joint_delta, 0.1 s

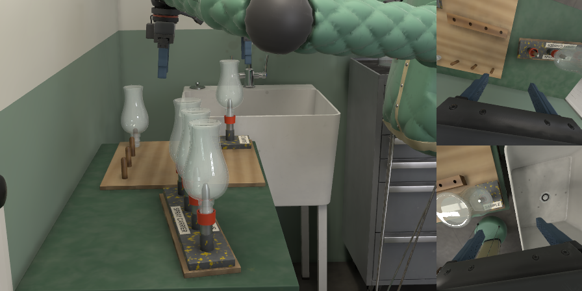R joints -8 114 7 132 -73 73 -138, 525 -439 281, 0 0 -100, 0 -100 0, 110. L joints 98 32 -87 101 -87 94 -111, 776 44 319, 8 0 -100, 1 100 1, 84. Torso joints 640. Base. Camera 706 1569 553, -4 -96 -27, -100 5 -1

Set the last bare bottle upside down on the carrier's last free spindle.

R501500500500500500500500 L501447492464484487516500 B500500500
